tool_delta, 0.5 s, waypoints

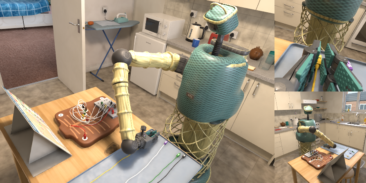R 208 810 864, 67 27 69, 72 0 -69, 11. Base. Camera 846, 6 51 86, 99 -12 0

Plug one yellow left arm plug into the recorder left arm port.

R684499444501449500495
